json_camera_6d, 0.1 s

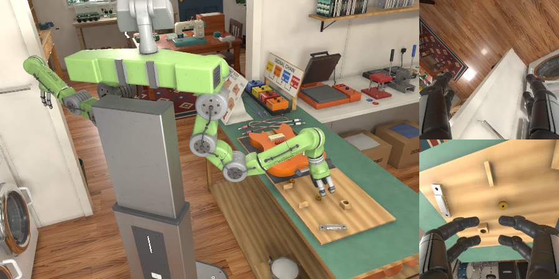R 459 201 1287, 35 81 47, -8 -47 88, 29, tips 18 -22 130, 18 23 130, -18 23 130, -18 -22 131. L -826 -241 1726, -1 43 90, -45 80 -39, 126, tips 18 74 147, 18 -74 147, -18 -74 147, -18 74 147. Base. Camera 966, -5 -85 -52
{"right": {"position": [0.459, 0.201, 1.287], "rotation": [-0.933, 0.346, 0.097, -0.085, -0.474, 0.876], "gripper": 0.029, "thumb": [0.018, -0.022, 0.130], "index": [0.018, 0.023, 0.130], "middle": [-0.018, 0.023, 0.130], "ring": [-0.018, -0.022, 0.131]}, "left": {"position": [-0.826, -0.241, 1.726], "rotation": [0.893, 0.411, -0.183, -0.450, 0.802, -0.393], "gripper": 0.126, "thumb": [0.018, 0.074, 0.147], "index": [0.018, -0.074, 0.147], "middle": [-0.018, -0.074, 0.147], "ring": [-0.018, 0.074, 0.147]}, "base": [0.000, 0.000, 0.000]}

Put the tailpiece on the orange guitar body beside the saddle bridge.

{"right": {"position": [0.460, 0.230, 1.245], "rotation": [-0.966, 0.245, 0.080, -0.046, -0.471, 0.881], "gripper": 0.029, "thumb": [0.018, -0.022, 0.130], "index": [0.018, 0.023, 0.130], "middle": [-0.018, 0.023, 0.130], "ring": [-0.018, -0.023, 0.131]}, "left": {"position": [-0.826, -0.241, 1.726], "rotation": [0.893, 0.412, -0.182, -0.450, 0.801, -0.394], "gripper": 0.126, "thumb": [0.018, 0.074, 0.147], "index": [0.018, -0.074, 0.147], "middle": [-0.018, -0.074, 0.147], "ring": [-0.018, 0.074, 0.147]}, "base": [0.000, 0.000, 0.000]}
